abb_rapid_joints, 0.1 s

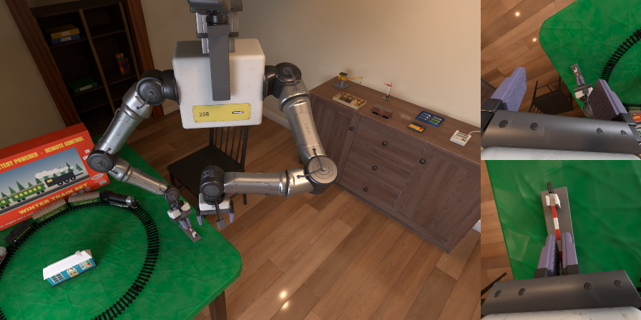R joints 5 47 -90 98 -34 -37 79, 154 -197 31, 41 32 -86, 61 -79 0, 9. L joints 66 12 -90 108 -114 93 -85, 379 -46 363, 0 0 -100, 0 -100 0, 94. Torso joints 658. Base. Camera 991 -19 1151, -75 7 -66, 10 100 0
T_ROB_R: MoveAbsJ [5.1,46.7,-90.4,97.9,-34.4,-36.8,78.8], vmax, fine, tool0;
T_ROB_R: g_MoveTo 8.6;
T_ROB_L: MoveAbsJ [65.9,12.0,-89.8,108.0,-113.9,92.6,-84.6], vmax, fine, tool0;
T_ROB_L: g_MoveTo 94.0;
Set_torso [657.6];
Set_base [0.0,0.0,0.0];

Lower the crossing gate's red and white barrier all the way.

T_ROB_R: MoveAbsJ [4.3,46.6,-89.5,97.1,-36.6,-35.5,80.5], vmax, fine, tool0;
T_ROB_R: g_MoveTo 48.6;
T_ROB_L: MoveAbsJ [65.9,11.9,-89.7,108.0,-113.9,92.7,-84.6], vmax, fine, tool0;
Set_base [-0.1,0.0,0.0];
